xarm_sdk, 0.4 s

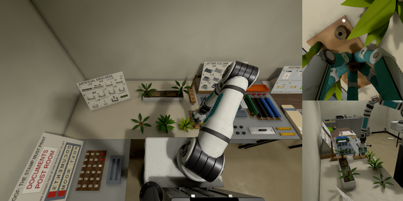R 434 -223 65, 0 0 -100, 100 7 0, 15, tips 0 -16 147, 16 -6 146, 10 13 147, -9 12 146, -14 -5 145. Base. Head 0 57. Camera 12 185 1049, 54 0 -84, 0 -100 0
arm.set_servo_cartesian([433.7, -222.9, 64.8, -179.9, 0.0, 94.3])
arm.set_gripper_position(82)
arm.move_thumb(0.0, -15.6, 146.9)
arm.move_index(16.2, -5.5, 146.0)
arm.move_middle(9.6, 13.5, 146.5)
arm.move_ring(-8.6, 11.9, 146.2)
arm.move_little(-14.0, -4.8, 145.3)
base.move(0.0, 0.0, 0.0)
head.move(0.0, 57.3)

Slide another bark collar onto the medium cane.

arm.set_servo_cartesian([448.4, -212.1, 119.4, -179.8, -0.1, 94.3])
arm.set_gripper_position(1)
arm.move_thumb(0.0, -8.5, 142.6)
arm.move_index(8.0, -3.1, 141.8)
arm.move_middle(5.2, 4.6, 141.5)
arm.move_ring(-3.4, 4.9, 142.0)
arm.move_little(-8.4, -2.6, 142.2)
base.move(-0.1, 0.0, 0.0)
